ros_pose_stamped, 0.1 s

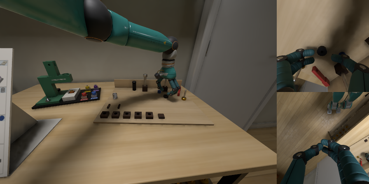R 332 -272 336, 0 1 -100, 0 100 1, 0, tips 0 -7 145, 12 3 146, -12 3 146. L 639 209 39, 8 -4 -100, 34 94 -1, 38, tips 0 28 130, 12 -27 130, -12 -28 131. Base. Head 37 26. Camera 181 55 268, 72 54 -44, 60 -80 0
right_pose: {position: {x: 0.3316, y: -0.2723, z: 0.3364}, orientation: {x: -0.001, y: 1.000, z: 0.003, w: 0.000}}
right_gripper: {position: 0.0000}
right_thumb: {thumb_x: 0.0000, thumb_y: -0.0072, thumb_z: 0.1449}
right_index: {index_x: 0.0115, index_y: 0.0030, index_z: 0.1462}
right_middle: {middle_x: -0.0115, middle_y: 0.0030, middle_z: 0.1462}
left_pose: {position: {x: 0.6391, y: 0.2085, z: 0.0394}, orientation: {x: 0.170, y: 0.984, z: -0.010, w: 0.043}}
left_gripper: {position: 0.0384}
left_thumb: {thumb_x: 0.0000, thumb_y: 0.0282, thumb_z: 0.1295}
left_index: {index_x: 0.0115, index_y: -0.0270, index_z: 0.1304}
left_middle: {middle_x: -0.0115, middle_y: -0.0277, middle_z: 0.1310}
base: {forward: 0.0000, left: 0.0000, turn_left: 0.000}
head: {pan: 0.644, tilt: 0.454}

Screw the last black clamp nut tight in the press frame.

right_thumb: {thumb_x: 0.0000, thumb_y: -0.0062, thumb_z: 0.1445}
right_index: {index_x: 0.0115, index_y: 0.0016, index_z: 0.1457}
right_middle: {middle_x: -0.0115, middle_y: 0.0016, middle_z: 0.1457}
left_pose: {position: {x: 0.6397, y: 0.2077, z: 0.0314}, orientation: {x: 0.174, y: 0.984, z: -0.007, w: 0.046}}
left_gripper: {position: 0.0387}
left_thumb: {thumb_x: 0.0000, thumb_y: 0.0283, thumb_z: 0.1296}
left_index: {index_x: 0.0115, index_y: -0.0265, index_z: 0.1304}
left_middle: {middle_x: -0.0115, middle_y: -0.0278, middle_z: 0.1309}
